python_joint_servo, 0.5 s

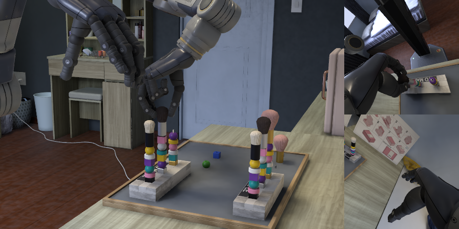R joints 0 28 12 119 2 -111 -12, 460 -245 1098, 0 0 -100, 100 0 0, 96, tips 15 -12 123, 21 106 124, 4 106 125, -13 107 122, -28 104 102. L joints 21 71 -90 67 106 -97 -113, 416 75 978, 0 0 -100, 94 34 0, 19, tips 15 -28 124, 24 -61 125, 6 -63 125, -10 -43 56, -22 -41 51. Torso joints 698. Base. Camera 822 -856 1198, -37 90 -22, 92 38 1
right.servo_j([-0.003, 0.491, 0.217, 2.084, 0.032, -1.932, -0.202])
right.gripper.move(0.096)
right.move_thumb(0.015, -0.012, 0.123)
right.move_index(0.021, 0.106, 0.124)
right.move_middle(0.004, 0.106, 0.125)
right.move_ring(-0.013, 0.107, 0.122)
right.move_little(-0.028, 0.104, 0.102)
left.servo_j([0.371, 1.231, -1.571, 1.173, 1.850, -1.699, -1.969])
left.gripper.move(0.019)
left.move_thumb(0.015, -0.028, 0.124)
left.move_index(0.024, -0.061, 0.125)
left.move_middle(0.006, -0.063, 0.125)
left.move_ring(-0.010, -0.043, 0.056)
left.move_little(-0.022, -0.041, 0.051)
torso.move(0.698)
base.move(0.000, 0.000, 0.000)

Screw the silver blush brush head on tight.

right.servo_j([-0.003, 0.492, 0.217, 2.085, 0.032, -1.933, -0.202])
left.servo_j([0.589, 1.157, -1.552, 1.369, 1.804, -1.453, -1.526])
left.gripper.move(0.030)
left.move_thumb(0.015, -0.022, 0.124)
left.move_index(0.024, -0.068, 0.125)
left.move_middle(0.006, -0.069, 0.126)
left.move_ring(-0.010, -0.042, 0.057)
left.move_little(-0.021, -0.040, 0.052)
